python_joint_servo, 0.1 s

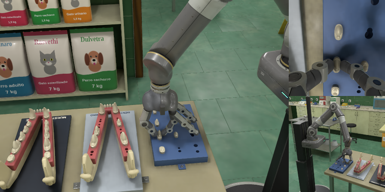R joints -24 40 -34 120 34 37 138, 517 -41 997, 1 0 -100, -99 16 -1, 9, tips 0 -17 177, 30 125 157, 0 15 180, -30 121 160. Torso joints 930. Base. Camera 762 763 1754, -19 -79 -59, -97 25 -2
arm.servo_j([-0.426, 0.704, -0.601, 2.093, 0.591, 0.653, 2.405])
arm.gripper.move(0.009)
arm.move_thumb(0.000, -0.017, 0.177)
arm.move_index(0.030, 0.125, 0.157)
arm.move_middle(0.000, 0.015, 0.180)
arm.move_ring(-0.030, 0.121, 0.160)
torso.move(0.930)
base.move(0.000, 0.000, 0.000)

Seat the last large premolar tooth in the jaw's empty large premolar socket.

arm.servo_j([-0.429, 0.701, -0.604, 2.094, 0.588, 0.656, 2.406])
arm.gripper.move(0.000)
arm.move_thumb(0.000, -0.013, 0.175)
arm.move_index(0.030, 0.118, 0.162)
arm.move_middle(0.000, 0.008, 0.175)
arm.move_ring(-0.030, 0.119, 0.161)
